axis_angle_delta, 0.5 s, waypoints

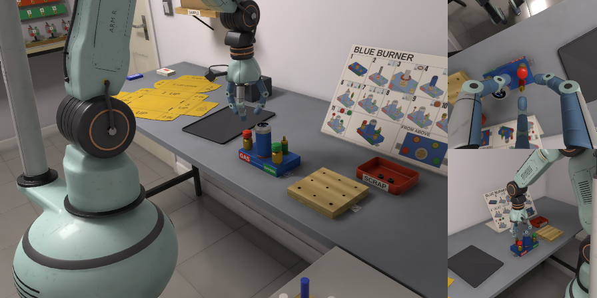R 381 -46 1004, -1 0 -100, 89 45 -1, 46, tips 0 -31 146, 27 15 147, -27 16 147. Base. Camera -367 -664 1404, 64 61 -46, 65 -75 -9

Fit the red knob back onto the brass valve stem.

position: 0.0 0.0 5.1; rotation: 0.06 1.00 0.04 0.2; gripper: 4.7; thumb: 0.0 0.0 0.0; index: 0.0 0.0 0.0; middle: 0.0 0.0 0.0
base: 0.0 0.0 0.0
